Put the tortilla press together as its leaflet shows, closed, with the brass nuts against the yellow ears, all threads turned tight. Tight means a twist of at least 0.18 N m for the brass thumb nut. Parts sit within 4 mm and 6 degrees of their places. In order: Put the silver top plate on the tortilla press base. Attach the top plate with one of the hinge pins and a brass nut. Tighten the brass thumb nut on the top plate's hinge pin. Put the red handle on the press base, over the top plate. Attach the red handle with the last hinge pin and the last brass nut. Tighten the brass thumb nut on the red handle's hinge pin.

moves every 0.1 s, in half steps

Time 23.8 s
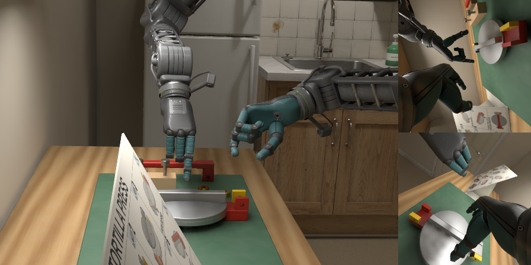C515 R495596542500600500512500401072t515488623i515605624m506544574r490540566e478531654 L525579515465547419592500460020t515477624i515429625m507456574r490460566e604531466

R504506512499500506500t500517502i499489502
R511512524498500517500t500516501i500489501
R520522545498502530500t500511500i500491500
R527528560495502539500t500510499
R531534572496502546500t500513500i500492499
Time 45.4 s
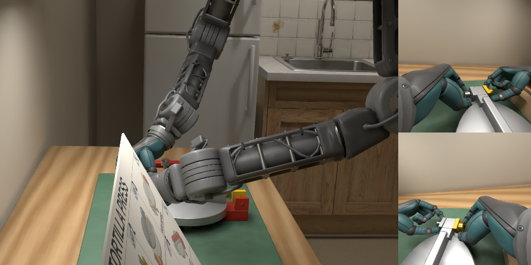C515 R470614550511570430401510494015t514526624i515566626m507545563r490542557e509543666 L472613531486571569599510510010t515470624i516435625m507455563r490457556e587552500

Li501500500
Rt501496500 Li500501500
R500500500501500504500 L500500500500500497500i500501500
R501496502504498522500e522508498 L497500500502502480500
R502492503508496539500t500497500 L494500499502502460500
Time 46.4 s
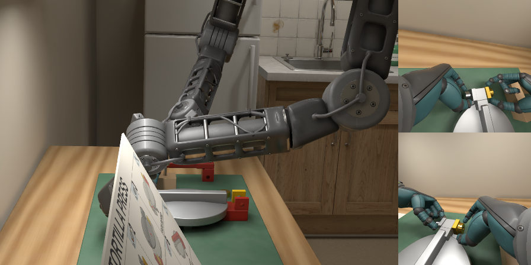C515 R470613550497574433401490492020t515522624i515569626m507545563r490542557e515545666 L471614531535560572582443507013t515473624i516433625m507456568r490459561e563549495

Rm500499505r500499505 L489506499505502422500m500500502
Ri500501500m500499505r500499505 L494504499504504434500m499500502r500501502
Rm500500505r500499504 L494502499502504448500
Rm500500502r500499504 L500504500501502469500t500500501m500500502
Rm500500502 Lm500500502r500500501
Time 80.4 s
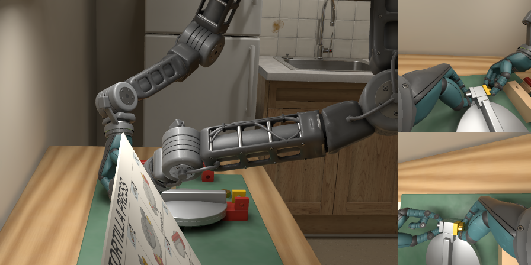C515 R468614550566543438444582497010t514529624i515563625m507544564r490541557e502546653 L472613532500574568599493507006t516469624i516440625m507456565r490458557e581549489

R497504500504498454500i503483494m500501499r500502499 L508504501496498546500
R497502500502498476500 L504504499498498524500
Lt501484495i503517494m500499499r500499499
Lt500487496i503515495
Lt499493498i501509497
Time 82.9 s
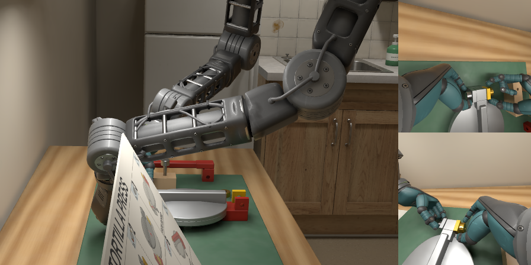C515 R469613550513574433401510492019t515523625i516570625m506544574r490540566e529550660 L471614531554543572558419505015t515474624i515432625m506456574r490459566e548543491

R507502502496502554500 L496504501504500446500
R507504502499502534500 L502504499501502466500
hold
hold
R500502500500500500500t499499500
hold
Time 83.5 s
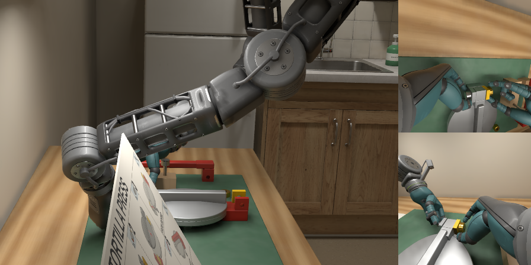C515 R470613550497574433401490493018t516524624i516570625m506544574r490540566e547550653 L471614531562530572541409504014t515474624i515432625m506457574r490459566e533537497

hold
Rt499505500i499495500 Lt500496500i500505500
hold
Rt500505500i500495500 Li500505500
Rt501500500 Lt500497500i500506500
Rt501507498i501493498 Lt500502500i500505500
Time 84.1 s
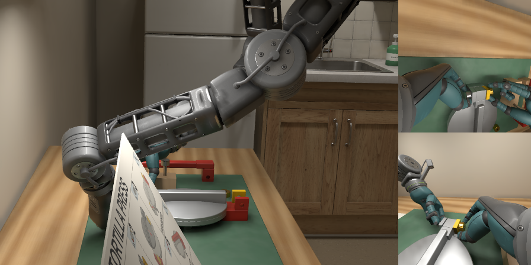C515 R470613550497574433401490493013t515527625i515566626m506544574r490540566e547550653 L471614531562531572541409504009t515471624i515438626m506457574r490459566e533537496

Rt501514496i502486496m500500497r500500497 Lt500499500i500502499
Rt502521493i503481493 Lt500492498i501509497m500500499r500500498
Rm500500497r500500497 Lt501483495i502515494m500500497r500500497
R497500500499500493500i503481494m500500497r500500497 L500498500501500507500t501480494i503519493
R494500499502500476500m500500497 L500498500498500524500m500500497r500500497
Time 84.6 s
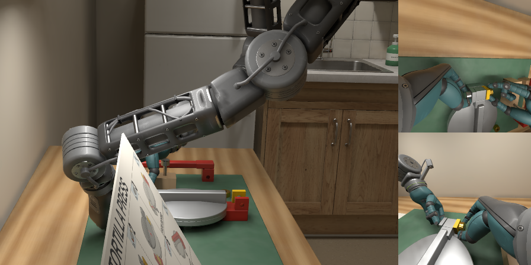C515 R470613550499574432401491493010t515529624i515564625m507544570r490540562e545550654 L471614531562532572542409503006t515469624i516440625m506456572r490459564e534538496

R492498499503500455500m500500497r500500497e384494547 L503496500496500544500m500500497r500500497
R490500500505498438500 L504492499495498562500m500500497
R490504500506498429500t503520494m500500497r500501497 L506492501494498571500m500500497r500500497
R491506502508500425500 L508492501495500575500
R491506502508500423500 L510494503495500578500m500500497r500499497
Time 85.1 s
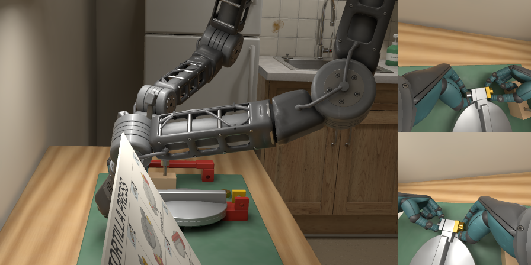C515 R469614550537567435410544494010t515528624i516563625m507544566r490541558e514547661 L471613531535562570583445507006t515469624i516440625m506456568r490459559e562547488

R491508502508498420500t503521493i502483494m500500497r500501499e420490463 L511496501495500578500
R493508501507498418500 L512496503495500578500
R494506499506498427500 L511498501494500571500m500500497r500499498
R494506499504498441500m500501499r500501499 L510500503497500558500
R496502501502500463500 L506502501498500537500
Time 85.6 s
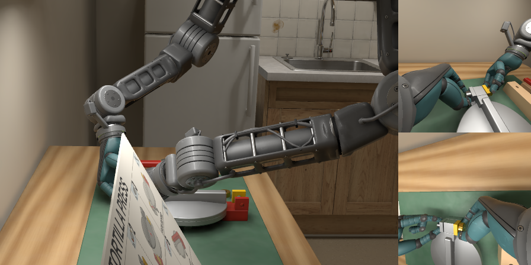C515 R468614550572533438457590498010t515528624i515563625m507544563r490542556e499546649 L472613532489574567599508508006t515469624i515440625m507456564r490458556e585549489

R498500501
Lt501485495i503515494m500499499r500499500
Lt500491497i502510496
hold
hold
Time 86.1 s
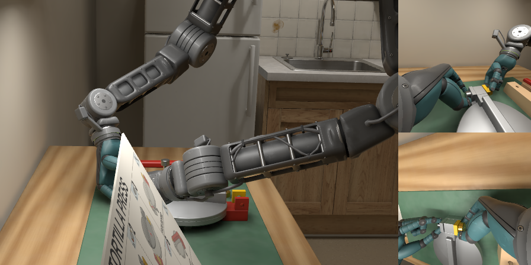C515 R468614550573529438462592498011t515529624i515563625m507545562r490543556e498546647 L472613532484573566599514508007t516469624i516439625m507455563r490457556e586549489

hold
hold
R500500503
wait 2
Rt502514497i502489497 Lt500494498i501507498
Rt500503499i500497499 Lt500499500i500502500
Rt500498500i500501500 Lt500502500i500498500
Rt500497500i500503500 Lt500504500i500497500
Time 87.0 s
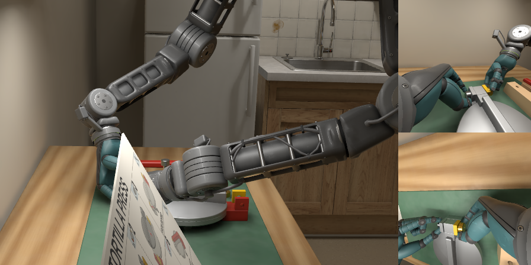C515 R468614550573529438462592498014t515527624i515565625m507545562r490543556e498546647 L472613532485573566599514508010t516471624i516437625m507455563r490457556e586549489

Rt500496500i500504500 Li500497500
Lt500501500i500498500
Rm500499503r500499503 Lt500501500i500497500m500501505r500502504
Ri500501500m500499506r500499505 Lm500501506r500503506
R500500500501500504500i500501500r500499505 L498500501501500494500i499498500m500500506r500503507
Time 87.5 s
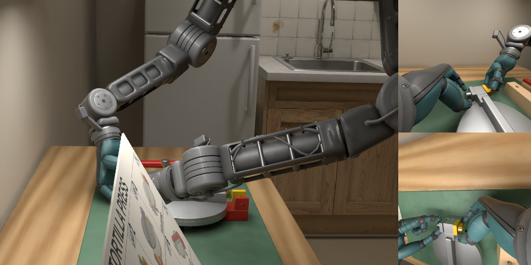C515 R468614550573529438462592498018t515523624i515569625m507544567r490542559e498546647 L472613532485573566599513508014t516473624i516433625m507456567r490459561e586549489

R502498499500500523500i500501500m500500506r500499505 L496500501503500478500m500500502r500501506
R504496499496500544500m499500506r500499505 L493500501504500456500m500500502
R506494501494500563500r500499504 L492502499505500438500m500500502
R507492502494500573500 L489504496505500425500r500500501
R508490501495500578500m500500502 L488504497505498422500m500500502
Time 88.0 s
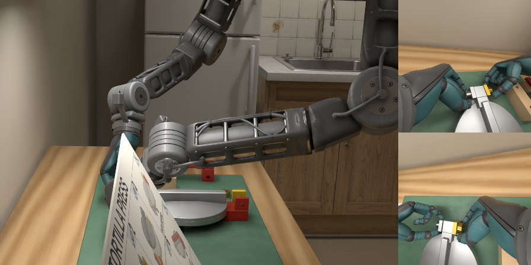C515 R468614551551559437422562495019t515523624i515570625m506544573r490541565e505546658 L472614532521569569593464507014t516474624i515432625m507456570r490460565e574548487

R510492497492500577500e588514528 L489504499505500422500m499500502
R512494499492500575500e609520509 L492506499505500425500m499500502
R510496500493500572500e625520491 L493506498505500428500m500500502
R507498502493502566500e627516474 L496506498505500435500m500500502
R507502502496502556500 L496506501504502444500m500500502
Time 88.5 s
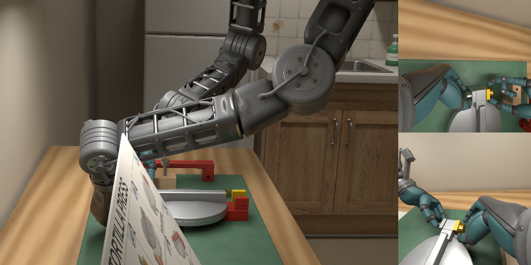C515 R469612550507574433400502492019t515523624i515570625m506543574r490541565e533550660 L471614531557539572552415504014t516474624i515432625m506456573r490460566e544542492

R507504502498500540500 L497504500502502460500
R504504502500500520500 L500502500501500482500
L503504498499500496500
hold
hold
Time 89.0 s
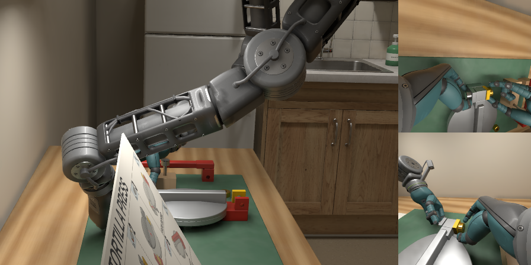C515 R470613550497574433401489492018t515524624i515570625m506543574r490541565e545550655 L471614531562530572541409504014t516474624i515432625m506457574r490460566e533537496

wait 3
R500502497
Rt499499500
Rt499498500
hold
Rt500503500i500496500 Lt499497501i500505500
hold
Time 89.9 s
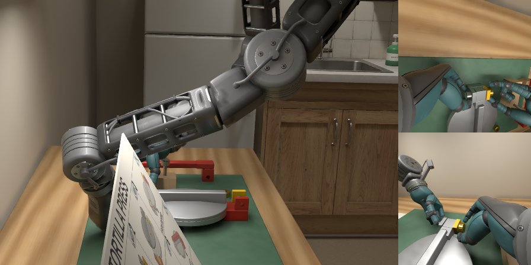C515 R470613550497574433401489492017t515525624i515570625m506543574r490541565e545550654 L471614531562531572541409504013t515473624i515433625m506457574r490460566e533537496

Rt500504500i500496500 Lt500496500i501505500
Rt500504500i500495500 L501500502t500495500i501505500
Lt500499500i500505500
Rt500499500i500499500 Li500501500
Rt501507498i501493498m500500499 Lt501492497i501508497m500500499r500500499
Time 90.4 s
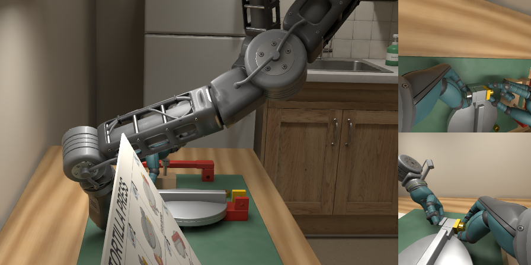C515 R470613550497574433401489492012t515527624i515566626m506543574r490541565e545550654 L471614531562531572541409504009t515471625i515439626m506456574r490460566e533537496

Rt501515496i502486496m500500497r500500497 Lt502483495i503514495m500500497r500500497
R498500501499500496500t502520494i503481494 L500500500500500503500t502479493i503519493
R496498501500500480500m500500497r500500497 L500498500498500520500m500500497r500500497
R493498498503500462500t502520494i503481494m500500497r500500497 L502496499497500538500i503519493m500500497r500500497
R493500498505500445500m500500497e368488542 L504494499497500555500m500500497
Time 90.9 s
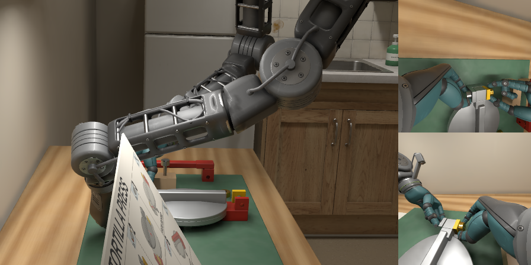C515 R469613550507574433400503493010t515529624i516564625m506544570r490541562e535550659 L471614531557540572553415505006t515469624i516440625m506456570r490460562e541541493

R492502499507500434500m500500497r500500497 L506494501496500566500m500500497r500500497
R491504502507500428500m500500497r500501497 L508494501494500571500
R491506502506500427500 L510494503494500573500m500500497r500499497
R490506500507498424500m500500497r500501498e435494465 L510494503495500575500
R490508500507498421500e456504443 L512496503495500578500
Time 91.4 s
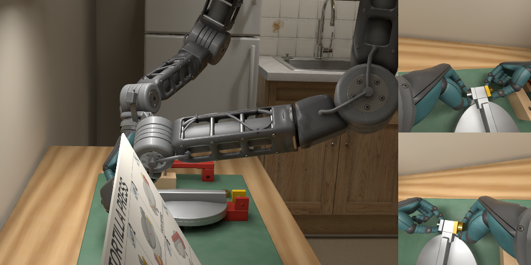C515 R469614550551558437422562495010t515529624i517563625m506544566r490542558e507546659 L472613531521569569593464507006t516469624i516440625m506456566r490459557e571548487

R493508501507498424500t503520494m500500497r500501498e458504436 L512498503496500576500m500500497r500499499
R494506499505500435500 L511500504496500566500
R494504499503500452500 L507502502497500548500e540498502
R497502500502500473500t503521493m500501499 L504502502498500524500m500499499r500499499
L501504502499500508500
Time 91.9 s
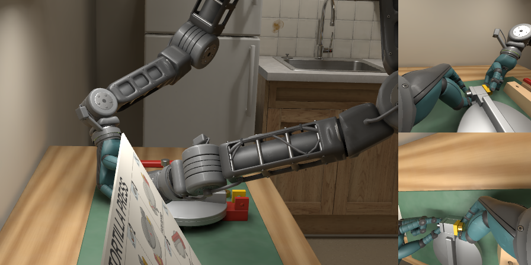C515 R468614550573528438462593498010t515529624i516563625m506544563r490543556e499546646 L472613531485574566599513508006t516469624i516440626m506456563r490458556e586548488

R500500500
L501502502
Rt502513496i501488496 Lt500487496i501513495
Rt500503499i500497499 Lt500497499i500503499
Rt500498500i500501500 Lt500502500i500499500
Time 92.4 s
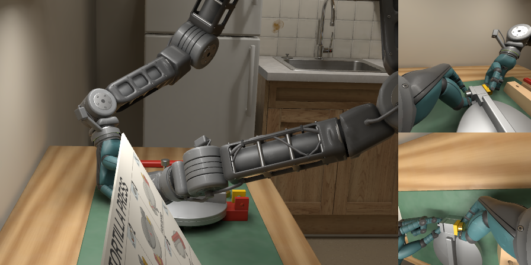C515 R468614550573528438463593498011t516529624i516565626m506545563r490543556e499546646 L472613532484573566599514508007t516469624i515439625m506455563r490457556e586548488

Rt500496500i501503500 Lt500504500i500497500
Rt500494500i501505500m500500501r500500501 Lt500506500i500494500m500500501r500501501
Ri500505500m500499505r500499505 Li500494499m500502504r500501505
Rt500498500i499505499m500499506r500497506 Lt500502500i500496500m500503505r500503506
Ri498503499m500500506r500498507 Li500499500m500502508r500502506
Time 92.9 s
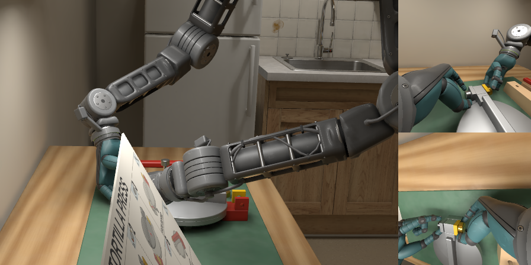C515 R468614550573528438463593498020t515523624i516571625m506544567r490541560e499546646 L472613532484573566599514508014t516474624i516432625m506457566r490459560e586548488

R500500500499500506500i499500500m500500506r500499505 L500500500501500494500t499501501m500500506r500501505
R503498500498500524500m500500505r500500504 L496500501503500478500m500500503r500500504
R504496502497500545500m500499503 L493500501504500456500m500500502
R507494502495500562500m500500502 L490500500505500438500m500499502
R508492501494500573500i500499500 L489502499505498425500m500499502
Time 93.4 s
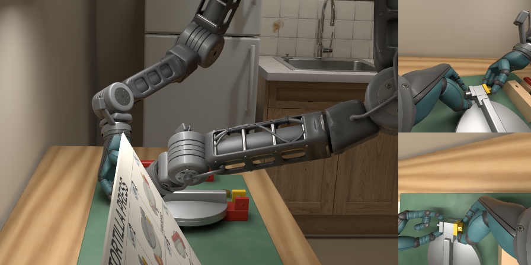C515 R468614550562548438437578496019t515523624i515571625m506543573r490540566e504547654 L472614532506573568599485507015t515475625i516432625m507458573r490460566e578548486

R508492501493500579500 L489504496506498419500
R510492500492500580500e593514529 L490506497507500418500
R512494499492500577500e616518509 L490506497507500421500
R512498499492500575500 L492506499505500425500
R508500501494502568500 L494506499505502435500
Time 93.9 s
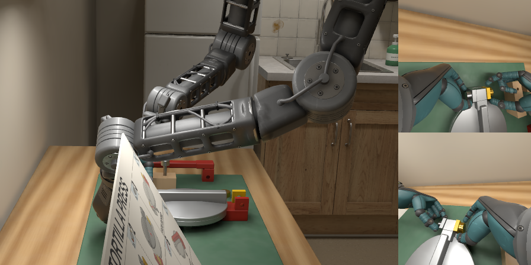C515 R469613550518573434402517492019t515523624i515571625m506543574r490540566e529550660 L471614531551547572564423506016t515475625i516432625m507457574r490460566e548543489

R507504502496502556500 L497506500504502446500
R507506502499500534500 L500504497500500464500
R504504502500500513500 L500500500501500484500
R500502503 L500502500
hold
